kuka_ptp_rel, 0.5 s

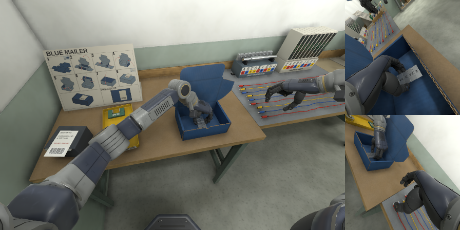R joints 63 72 -46 60 89 -93 -58, 537 -436 1003, 9 10 -99, 68 72 14, 57, tips 15 11 124, 24 83 125, 7 83 125, -10 40 66, -22 39 60. L joints -6 63 -52 53 65 -68 -34, 547 -141 871, 0 0 -100, -21 98 0, 34, tips 16 -22 124, 23 -71 125, 7 -71 125, -10 -42 56, -22 -41 51. Torso joints 546. Base. Head 0 48. Camera 113 -3 1405, 67 0 -75, 0 -100 0

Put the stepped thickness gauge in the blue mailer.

R: PTP_REL {A1 -0.01, A2 0.01, A3 0.00, A4 -0.05, A5 0.00, A6 0.00, A7 -0.03}
L: PTP_REL {A1 0.20, A2 -0.08, A3 -0.03, A4 0.38, A5 -0.06, A6 -0.16, A7 0.15}
L: GRIP(19.3)
L: SET_thumb({thumb_x -1.9, thumb_y 15.4, thumb_z 6.6})
L: SET_index({index_x 1.3, index_y -8.1, index_z 2.4})
L: SET_middle({middle_x 0.6, middle_y -8.2, middle_z 4.0})
